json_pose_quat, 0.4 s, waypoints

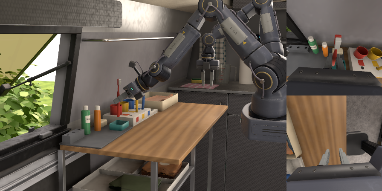R 392 -284 982, 0 0 -100, -100 0 0, 30. L 661 236 961, 82 -1 -57, -1 -100 0, 11. Base. Camera 6 1689 1239, 35 -92 -16, -94 -35 0
{"right": {"position": [0.392, -0.284, 0.982], "rotation": [0.001, 0.708, -0.706, 0.000], "gripper": 0.030}, "left": {"position": [0.661, 0.236, 0.961], "rotation": [0.002, 0.887, -0.003, 0.463], "gripper": 0.011}, "base": [0.000, 0.000, 0.000]}

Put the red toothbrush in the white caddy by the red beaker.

{"left": {"position": [0.662, 0.119, 0.954], "gripper": 0.009}}
